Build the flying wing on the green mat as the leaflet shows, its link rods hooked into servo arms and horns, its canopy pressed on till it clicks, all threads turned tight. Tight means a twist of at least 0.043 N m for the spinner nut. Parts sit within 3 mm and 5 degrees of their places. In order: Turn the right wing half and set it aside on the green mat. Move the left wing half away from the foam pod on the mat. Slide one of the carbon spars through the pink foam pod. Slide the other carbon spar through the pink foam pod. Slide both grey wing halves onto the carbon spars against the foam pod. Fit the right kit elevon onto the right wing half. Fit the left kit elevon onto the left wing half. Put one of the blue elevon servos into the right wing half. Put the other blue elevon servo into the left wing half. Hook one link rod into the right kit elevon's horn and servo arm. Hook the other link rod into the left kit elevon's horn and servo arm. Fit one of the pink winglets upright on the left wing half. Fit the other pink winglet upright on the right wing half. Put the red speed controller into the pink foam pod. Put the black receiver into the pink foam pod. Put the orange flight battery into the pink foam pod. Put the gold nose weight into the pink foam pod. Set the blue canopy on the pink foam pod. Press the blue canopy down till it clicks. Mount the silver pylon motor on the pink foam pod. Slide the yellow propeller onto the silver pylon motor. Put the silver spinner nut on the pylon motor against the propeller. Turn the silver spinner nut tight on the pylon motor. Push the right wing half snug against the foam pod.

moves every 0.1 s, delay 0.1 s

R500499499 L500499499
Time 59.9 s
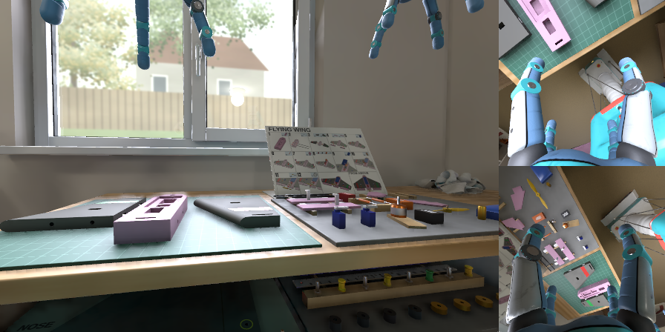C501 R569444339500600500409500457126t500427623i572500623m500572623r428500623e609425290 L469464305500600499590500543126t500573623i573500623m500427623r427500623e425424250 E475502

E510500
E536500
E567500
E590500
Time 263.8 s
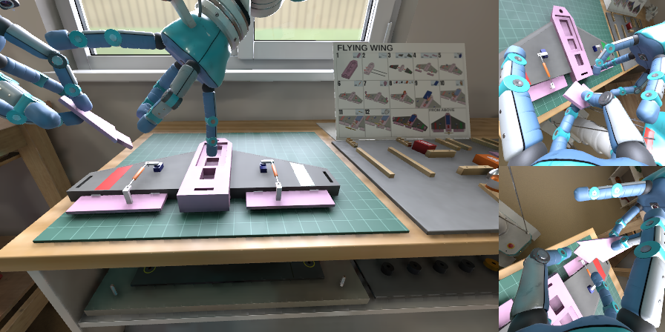C528 R469513312437571468455501589045t500471623i596500609m500529623r404500609e574461329 L448513309562571535555430545002t500508623i591500612m500493623r407500611e376463231 E474528

R530494507505503486500e511473494 L490503506477469499500
R539493509507504482500 L489503506477468499500
R546492512508505479500 L489503506478467498500
R550493513508506477500 L489504506478466498500
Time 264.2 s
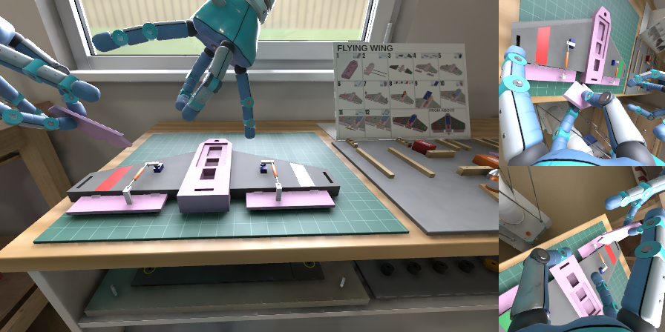C528 R482511316451584476459502591045t500471623i596500609m500529623r404500608e579451327 L443515312548581534525450583002t500508623i591500612m500493623r407500611e380453235 E474528

R551493513508506477500 L489504507479466499500
R550493513508506477500e512477489 L489503507480466499500
R545493512508506479500 L489503507481465500500
R537494510507505482500 L488504507482464500500e521486515
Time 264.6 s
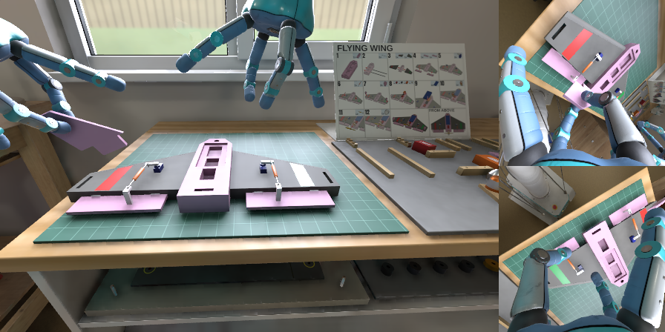C528 R504509323480598491469503595045t500471623i596500608m500529623r404500608e586441322 L438517315534590528477479595002t500508623i591500612m500493623r407500611e387446240 E474528

R528496507505503487500 L489504507483463501500
R519496505503502491500 L489504507485463502500
R510497502 L489504506486463503500
L489504506487463504500
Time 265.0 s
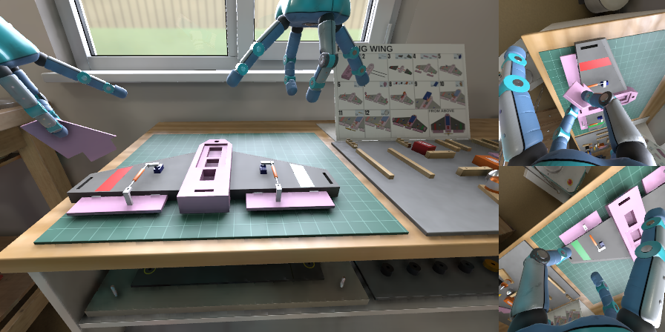C528 R517508327500600500475500597045t500471623i596500608m500529623r404500608e588437320 L432520318519596518430500572002t500508623i591500612m500493623r407500611e395441246 E474528

R500499499500500499500 L489505507488462505500
R500499499 L489507507489463506500
L490511506490466505500
L492515505491471504500
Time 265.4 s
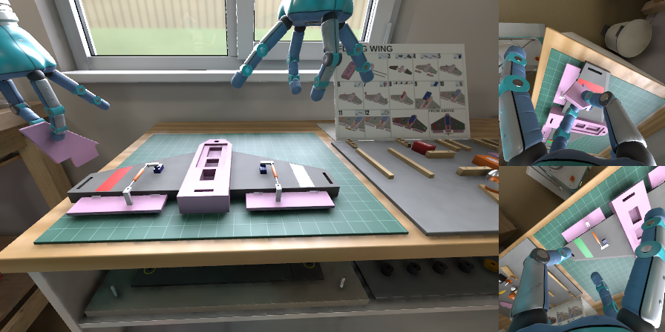C528 R518507327502600500475501597045t500471623i596500608m500529623r404500608e588437320 L426523321505600506403503523002t500508623i591500612m500493623r407500611e406441253 E474528

L495518502495483503500
L498517500499494501500
L500510499500499500500
hold
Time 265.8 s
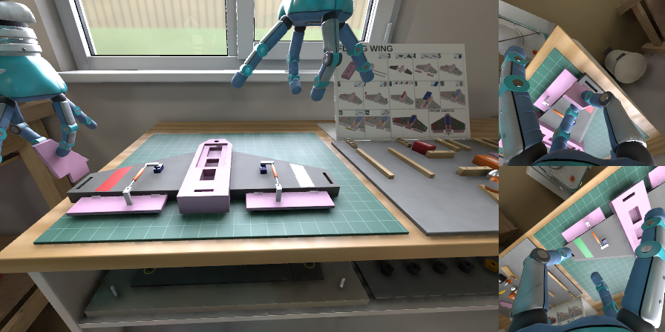C528 R518507327502600500475501597045t500471623i596500608m500529623r404500608e588437320 L424531322500600499400500495002t500508623i591500612m500493623r407500611e411447257 E474528

L501499499
hold
hold
hold
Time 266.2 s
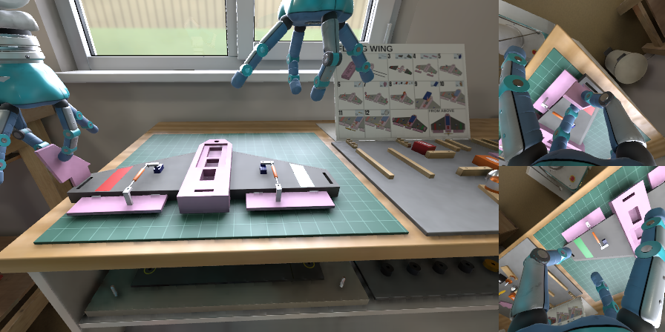C528 R518507327502600500475501597045t500471623i596500608m500529623r404500608e588437320 L424532322500600499400500495002t500508623i591500612m500493623r407500611e411448258 E474528

L500503501501501501500
L499507503502501502500
L499509502
L500509500501500501500
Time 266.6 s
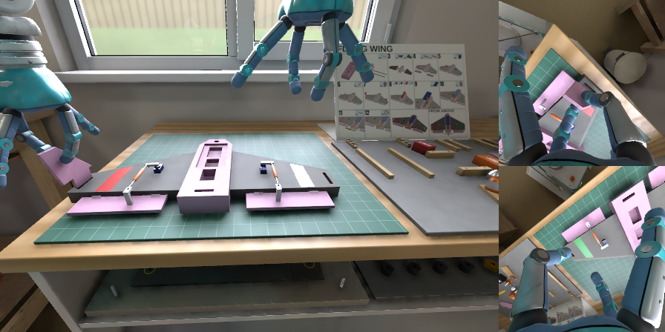C528 R518507327502600500475501597045t500471623i596500608m500529623r404500608e588437320 L423534323499600500400499496002t500508623i591500612m500493623r407500611e411449258 E474528

L500509499
L501508500
L500504500
hold
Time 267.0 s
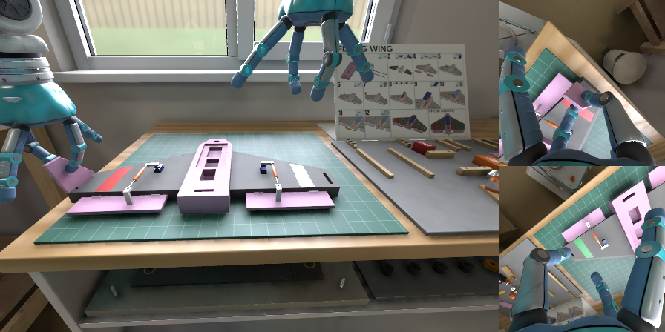C528 R518507327502600500475501597045t500471623i596500608m500529623r404500608e588437320 L423538323498600501400498496002t500508623i591500612m500493623r407500611e412452259 E474528

hold
hold
Lm500502499
L501499499t500499500m500501500
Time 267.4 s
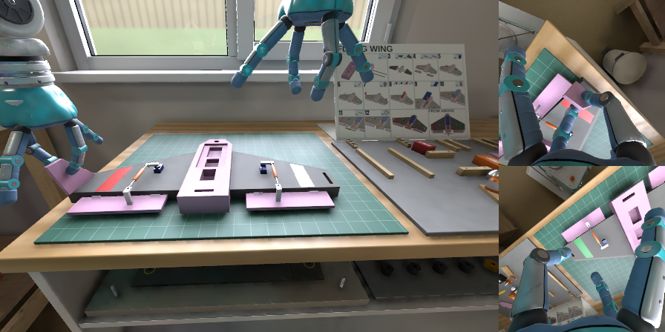C528 R518507327502600500475501597045t500471623i596500608m500529623r404500608e588437320 L423539323498600501400498496002t500508623i591500612m500493623r407500611e412452259 E474528

Lt500501500m500499500
Lt500503500m500498500
Lt500504500m500496500
Lt500504500m500495500
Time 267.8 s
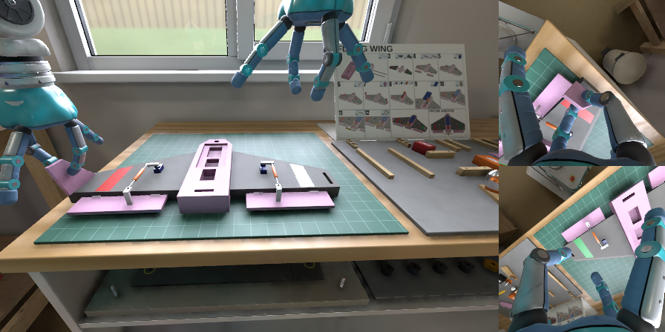C528 R518507327502600500475501597045t500471623i596500608m500529623r404500608e588437320 L423539323498600501400498496004t500509623i591500612m500492624r407500611e412452259 E474528

Li502500499r499500499
L500498499i503500498r498500498
Li504500497
Lr497500497
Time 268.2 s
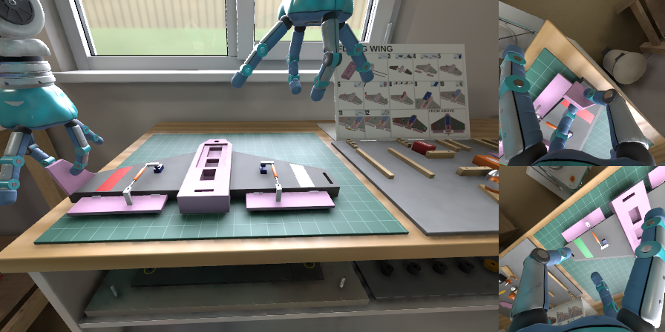C528 R518507327502600500475501597045t500471623i596500608m500529623r404500608e588437320 L423539323498600501400498496012t500513623i593500611m500487624r407500611e412452259 E474528

L500495499
L500485499
L500473497500501500500t500505500i501500499m500495500
L498463491500503500500t500507500m500493500
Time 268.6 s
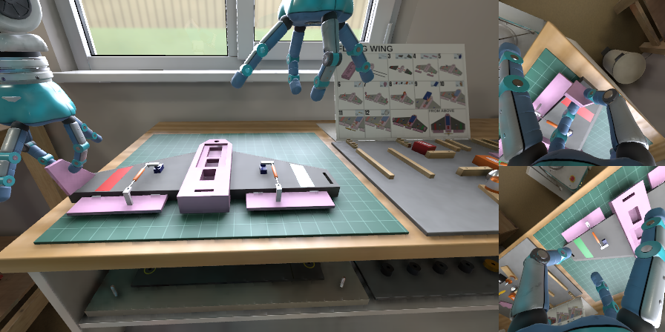C528 R518507327502600500475501597045t500471623i596500608m500529623r404500608e588437320 L423536323498600501400498496013t500513623i595500609m500487624r407500611e411450259 E474528

L494461480500506500500
L487468463500511500500
L482477450499515500500
L481480444499516499500
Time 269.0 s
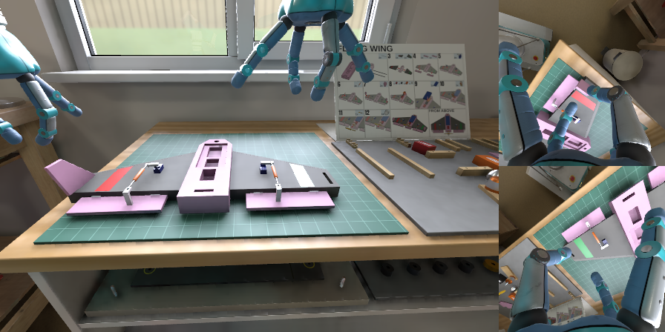C528 R518507327502600500475501597045t500471623i596500608m500529623r404500608e588437320 L420522314498600501400498505026t500520623i596500608m500481624r407500611e404437250 E474528

L481481444499517499500e471472454
L481481444499517500500e473477452
L482482445499516500500e474483451
L483483450499515500500
